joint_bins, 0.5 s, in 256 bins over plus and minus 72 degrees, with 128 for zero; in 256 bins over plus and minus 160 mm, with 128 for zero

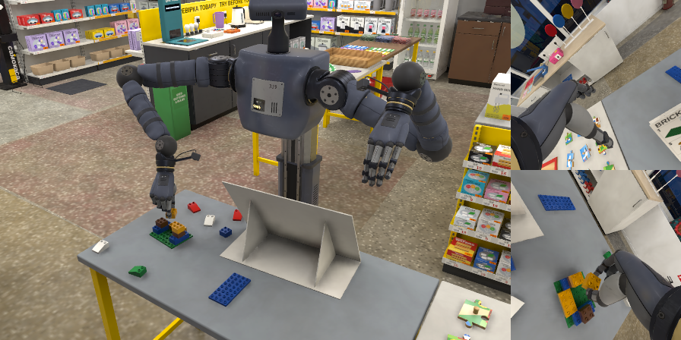R joints 91 54 -131 122 31 -39 67, 426 -194 122, -9 -7 -99, 85 51 -11, 16, tips 15 25 124, 15 65 125, 6 45 63, -10 42 56, -22 42 51. L joints -3 68 48 119 78 -103 12, 381 476 443, 0 0 -100, -100 0 0, 96, tips 15 12 123, 21 -106 124, 4 -106 125, -13 -107 122, -28 -104 102. Torso joints 776. Base. Camera 1286 760 907, -73 -51 -45, -56 83 -2

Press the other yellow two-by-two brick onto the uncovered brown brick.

110 140 144 131 120 103 147 2 128 128 128 128 128 128 128 128 128 128 128 128 128 128 128 128 127 128 128 127 128 128 255 128 128 128 128 128 128 128 128 128 128 128 128 128 128 128 131 128 128 128
